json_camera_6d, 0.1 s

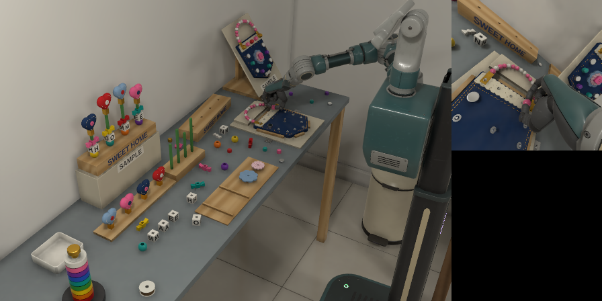R 185 -163 2187, 0 82 57, -85 -30 43, 5, tips 18 32 107, 18 59 108, 7 45 64, -10 42 57, -22 41 52. Base. Camera 1155, 0 -82 -57
{"arm": {"position": [0.185, -0.163, 2.187], "rotation": [-0.527, 0.486, -0.697, -0.850, -0.302, 0.432], "gripper": 0.005, "thumb": [0.018, 0.032, 0.107], "index": [0.018, 0.059, 0.108], "middle": [0.007, 0.045, 0.064], "ring": [-0.010, 0.042, 0.057], "little": [-0.022, 0.041, 0.052]}, "base": [0.000, 0.000, 0.000]}

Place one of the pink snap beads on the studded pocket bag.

{"arm": {"position": [0.184, -0.162, 2.187], "rotation": [-0.527, 0.486, -0.697, -0.850, -0.302, 0.432], "gripper": 0.000, "thumb": [0.018, 0.036, 0.105], "index": [0.019, 0.055, 0.106], "middle": [0.007, 0.045, 0.063], "ring": [-0.010, 0.043, 0.057], "little": [-0.022, 0.041, 0.052]}, "base": [0.000, 0.000, 0.000]}
